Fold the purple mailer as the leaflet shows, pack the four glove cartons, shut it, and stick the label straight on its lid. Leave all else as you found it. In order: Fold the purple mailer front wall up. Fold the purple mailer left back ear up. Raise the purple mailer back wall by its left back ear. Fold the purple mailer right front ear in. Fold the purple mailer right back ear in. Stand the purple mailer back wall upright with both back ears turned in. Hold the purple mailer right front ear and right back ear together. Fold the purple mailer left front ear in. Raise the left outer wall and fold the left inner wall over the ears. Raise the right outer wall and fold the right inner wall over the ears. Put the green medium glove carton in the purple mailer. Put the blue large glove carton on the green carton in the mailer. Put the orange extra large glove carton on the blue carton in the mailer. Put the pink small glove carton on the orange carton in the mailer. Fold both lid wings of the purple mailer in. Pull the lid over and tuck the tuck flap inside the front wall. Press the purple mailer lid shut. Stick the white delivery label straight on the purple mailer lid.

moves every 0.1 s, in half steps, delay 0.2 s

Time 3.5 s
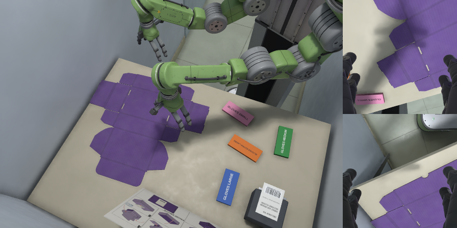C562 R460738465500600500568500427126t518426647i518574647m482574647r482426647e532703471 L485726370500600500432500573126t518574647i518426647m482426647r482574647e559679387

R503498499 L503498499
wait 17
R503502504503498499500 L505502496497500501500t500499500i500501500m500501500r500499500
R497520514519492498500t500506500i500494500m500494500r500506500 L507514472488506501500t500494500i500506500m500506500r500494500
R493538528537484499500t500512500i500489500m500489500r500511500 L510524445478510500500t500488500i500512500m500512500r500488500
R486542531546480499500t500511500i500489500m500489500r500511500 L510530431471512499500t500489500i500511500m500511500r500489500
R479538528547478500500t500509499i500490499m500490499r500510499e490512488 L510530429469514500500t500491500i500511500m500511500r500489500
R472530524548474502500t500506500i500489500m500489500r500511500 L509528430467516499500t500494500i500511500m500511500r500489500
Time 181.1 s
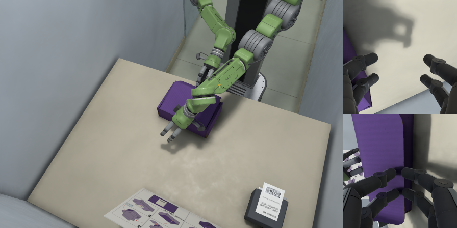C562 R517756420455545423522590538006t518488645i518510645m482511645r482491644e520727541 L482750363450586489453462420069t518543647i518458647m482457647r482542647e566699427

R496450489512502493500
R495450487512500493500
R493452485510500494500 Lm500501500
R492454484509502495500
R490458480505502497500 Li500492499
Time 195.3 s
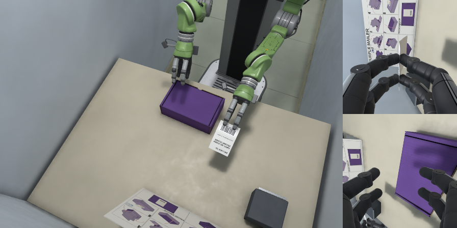C562 R494718405485582445521557579059t519463647i518537647m482537647r482462647e519711501 L536719356455534417514594531000t518505646i518493646m482494646r482505645e607715470

R471490471506490499500 L438498584497504502500
R468490470507488500500 L442502586495504503500
R468490470509488499500 L446506588492504502500
R467488468509488499500 L449510591492502502500
R466488467509486499500 L451512593491502505500i500515492m500516491r500489495
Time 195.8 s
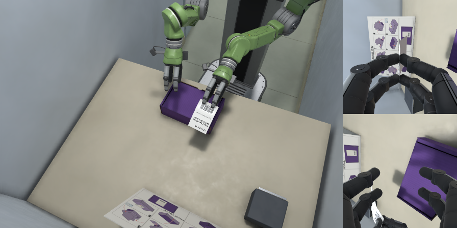C562 R486716397492586450512550585059t519463647i518537647m482537647r482462647e513704489 L519718378452530417514595527000t518505646i518493646m482494646r482505645e610716474

R465488465509486499500 L452514592491502505500
R467488468509488499500 L455514585490504503500
R480492482504492500500 L474508553
L491502520
L502500503
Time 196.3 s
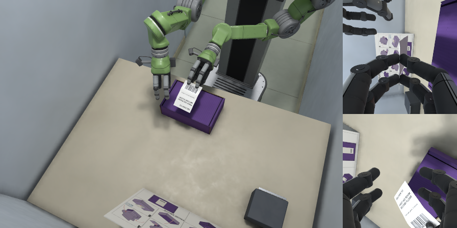C562 R476713388499591458502542591059t519463647i518537647m482537647r482462647e504693476 L506722402450522416511598519000t518505646i518493646m482494646r482505645e611721474

hold
hold
hold
hold
R503498501 L502500499
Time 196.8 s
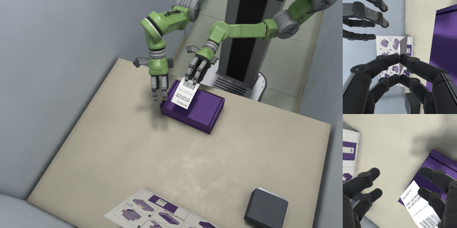C562 R476713387500591458501542591059t519463647i518537647m482537647r482462647e503692476 L505722405449521416511598518000t518505646i518493646m482494646r482505645e611721474

R503498501
hold
hold
B498496503
B495486513
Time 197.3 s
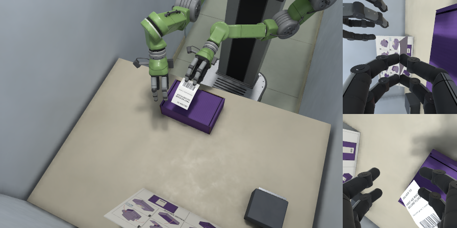C562 R476713387500591458501542591059t519463647i518537647m482537647r482462647e504692476 L505722404449521417511598518000t518505646i518493646m482494646r482505645e611721474

B491475522
B490473524
B493482515
hold
L509504491501498502500
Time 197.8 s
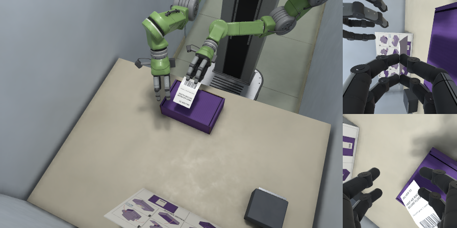C562 R477713389502591459496541591059t519463647i518537647m482537647r482462647e500692479 L505722407454521414510598519000t518505646i518493646m482494646r482505645e607721483

hold
L508500494
hold
hold
hold
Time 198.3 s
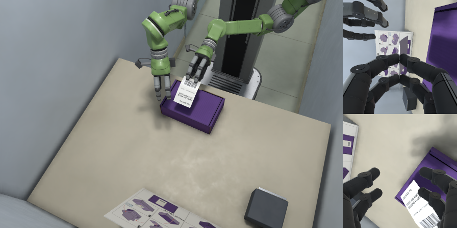C562 R478714388502591459495541591059t519463647i518537647m482537647r482462647e500692479 L506723407455521413509598519000t518505646i518493646m482494646r482505645e606721485

hold
hold
R509502495 L504502498
R538516482 L504518498i500516492r500490496
R569532469 L502534499
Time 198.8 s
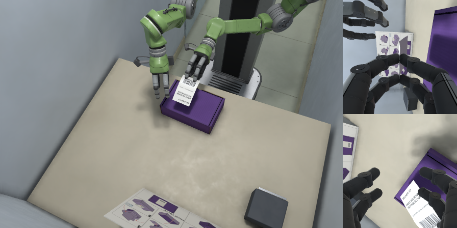C562 R477713389502591458495542591059t519463647i518537647m482537647r482462647e499692479 L505722408455521413510598519000t518505646i518493646m482494646r482505645e606721485

R586542462 L501542497500502500500
R583540464498500501500 L500540496
R552524480 L501524497
R520506494
L500500504
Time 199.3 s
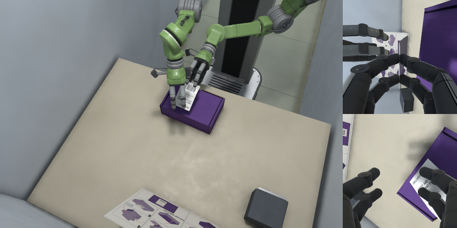C562 R493722381502591459495541591059t519463647i518537647m482537647r482462647e507696476 L505731407454521414510598519000t518505646i518493646m482494646r482505646e607723485

L500500504
hold
hold
R499498503
L501498502
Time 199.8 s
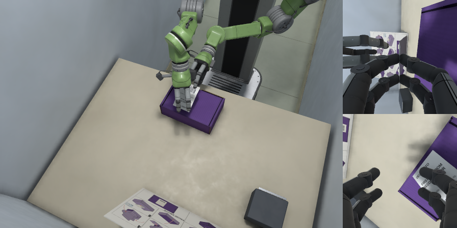C562 R496723380502591458495542591059t519463647i518537647m482537647r482462647e508696476 L505732407454521414510598519000t518505646i518493646m482494646r482505646e607724485

hold
hold
hold
R501512502 L501514502509500495500
R503528501 L504530503520500490500
R504536503 L504532503521500489500
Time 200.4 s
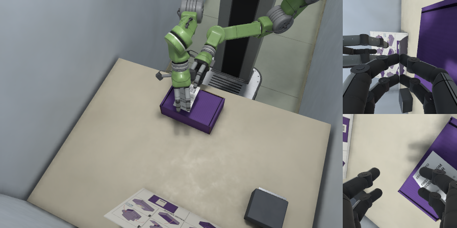C562 R496722380502591458495542591059t519463647i518537647m482537647r482462647e508696476 L505732407454521414510598519000t518505646i518493646m482494646r482505646e607724485

R504534503 L502528504520500490500
R503536505 L502524504518500491500
R505538509 L502520504516500492500
R506540511 L502514504512500494500
R506544512 L502510504509500495500
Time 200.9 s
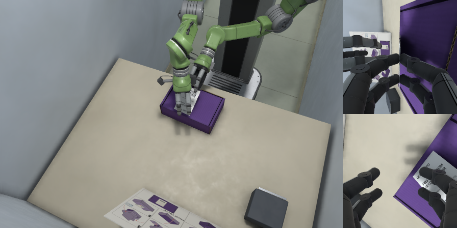C562 R496732380502591458495542591059t519463647i518537647m482537647r482462647e509701478 L506741407457540419519592535000t518505646i518493646m482494646r482505646e605721484

R506542511
R505538509
R501532506
R502526504
R501520502i500502500
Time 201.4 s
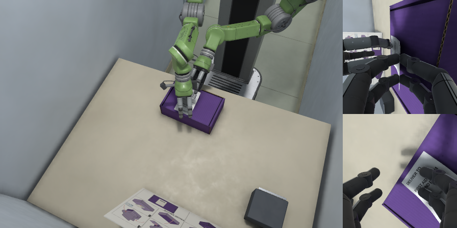C562 R497743383502591458495542591059t519463647i518537647m482537647r482462647e510707482 L506743408459547422522588541000t518505646i518493646m482494646r482505646e604721484

Ri500504501m500504501
Ri500505501m500505501
Ri500506502m500506501
Ri500507502m500507501 Lt500493496i500512494m500512494r500493497
Ri500507502 Lt500498499i500504498m500504498r500497499
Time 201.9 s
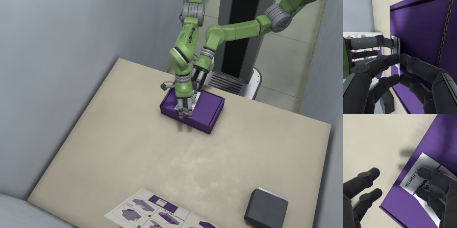C562 R497744383502591458495542591056t519463647i518534645m482534646r482462647e510707482 L506743408459547422522588541000t518505646i518494646m482494646r482505646e604721484

Ri500508502m500508502 L501494502t500501500i500499500m500499500r500501500
R501518502 L501492502t500501500m500499500r500501500
Ri500509502m500509502 L502492504t500502500i500498500m500498500r500502500
Ri500509502 L502494504t500502500i500497500m500497500r500502500
Ri500510502m500510501 L502494504t500505499i500494500m500494500r500505499
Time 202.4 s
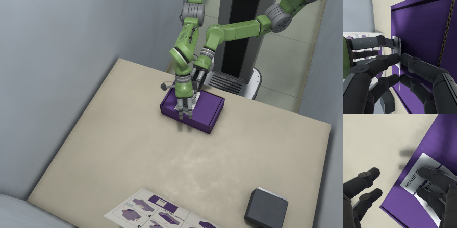C562 R497744383501591458495542591057t519463647i518535646m482535646r482462647e510707482 L506743408459547422522589541000t518507646i518493646m482493646r482507646e604720484

L503494505t500512499i500488500m500489500r500512499
Ri500510502m500510501 Lt500516499i500486501m500486501r500517499
Ri500510502m500510501 L504496507t500514499r500515499
L505496509t500509498r500510498
Rm500510501 L506498511502500499500t500503498
